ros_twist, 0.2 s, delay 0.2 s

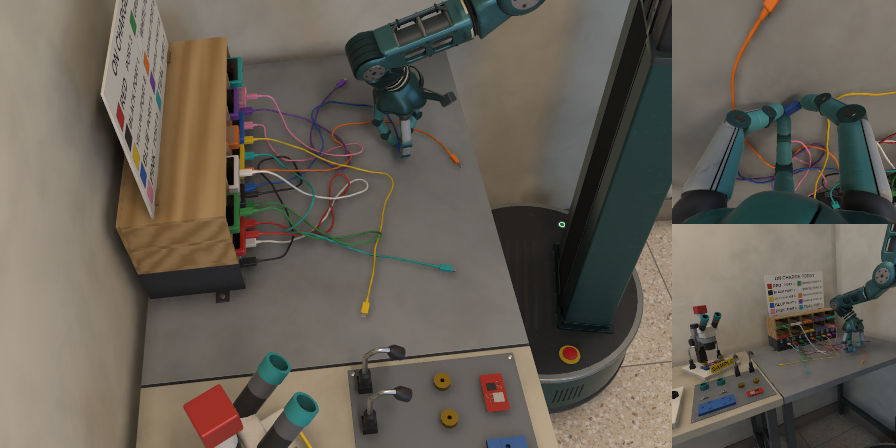R 329 67 33, -1 5 -100, 67 75 3, 18, tips 0 -10 154, 28 16 154, -9 5 153. Base. Camera 245 1081 1058, 13 -61 -78, -99 -14 -6

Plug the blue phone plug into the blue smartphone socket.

twist: {linear: {x: -0.004, y: 0.002, z: 0.001}, angular: {x: 0.00, y: 0.00, z: 0.00}}
gripper: {position: 0.003}
thumb: {thumb_x: 0.000, thumb_y: 0.017, thumb_z: -0.012}
index: {index_x: 0.000, index_y: 0.000, index_z: 0.000}
middle: {middle_x: 0.000, middle_y: 0.000, middle_z: 0.000}
cmd_vel: {linear: {x: 0.000, y: 0.000}, angular: {z: 0.00}}
